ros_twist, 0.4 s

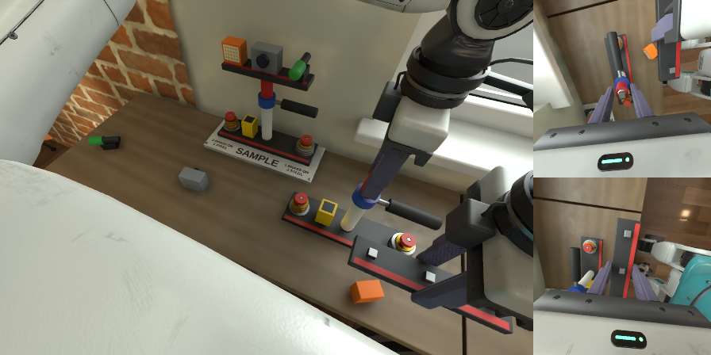R 309 -119 168, 0 0 -100, -100 -3 0, 46. L 420 -14 191, 0 0 -100, -100 -1 0, 39. Base. Head 28 54. Camera 135 34 514, 52 28 -81, 47 -88 0

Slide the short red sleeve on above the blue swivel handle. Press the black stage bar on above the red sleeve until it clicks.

right_twist: {linear: {x: 0.000, y: 0.000, z: 0.000}, angular: {x: 0.00, y: 0.00, z: 0.00}}
right_gripper: {position: 0.036}
left_twist: {linear: {x: -0.001, y: 0.020, z: 0.095}, angular: {x: 0.00, y: 0.00, z: -0.09}}
left_gripper: {position: 0.074}
cmd_vel: {linear: {x: 0.000, y: 0.000}, angular: {z: 0.000}}
head: {pan: 0.00, tilt: 0.00}
